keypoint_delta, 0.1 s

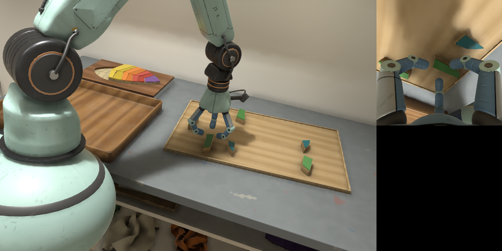R 123 561 900, 0 100 0, -21 0 -98, 45, tips 0 -30 132, 26 15 133, -26 15 133. Base. Camera 600, 5 51 86, 100 -10 0

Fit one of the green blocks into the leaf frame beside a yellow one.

R500503501498500495500500503t500502501i498499500m502499500
